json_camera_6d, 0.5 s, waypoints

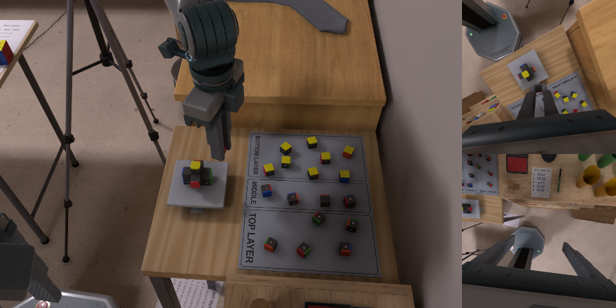R -191 186 386, 5 64 77, -17 76 -62, 128. L -18 -10 823, 5 64 77, 42 -71 56, 17. Base. Camera 1603, -5 -64 -77
{"right": {"position": [-0.191, 0.186, 0.386], "rotation": [0.985, 0.100, -0.143, -0.168, 0.764, -0.623], "gripper": 0.128}, "left": {"position": [-0.018, -0.010, 0.823], "rotation": [-0.905, -0.296, 0.307, 0.423, -0.713, 0.560], "gripper": 0.017}, "base": [0.000, 0.000, 0.000]}

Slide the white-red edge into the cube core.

{"right": {"position": [-0.191, 0.186, 0.386], "rotation": [0.985, 0.099, -0.144, -0.168, 0.764, -0.622], "gripper": 0.128}, "left": {"position": [-0.063, 0.027, 0.794], "rotation": [-0.129, -0.761, 0.636, 0.991, -0.128, 0.048], "gripper": 0.009}, "base": [0.000, 0.000, 0.000]}
